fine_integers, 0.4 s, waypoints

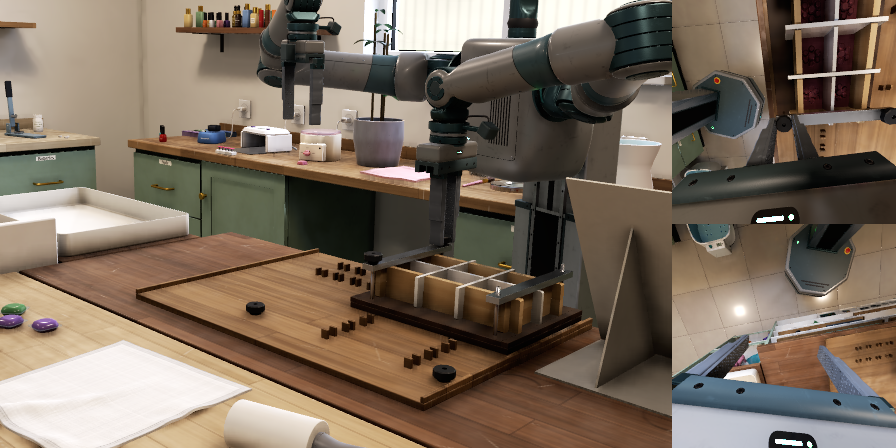R 468 -232 274, 0 0 -100, 0 100 0, 128. L 424 269 105, 0 0 -100, 92 40 0, 28. Base. Camera 1249 1431 425, -46 -87 -21, -89 46 3
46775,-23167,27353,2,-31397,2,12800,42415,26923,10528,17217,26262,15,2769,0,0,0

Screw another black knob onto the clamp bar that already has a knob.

46781,-23173,27350,2,-31406,-4,12800,42424,26981,10542,17106,26342,2,4269,-1,-7,0
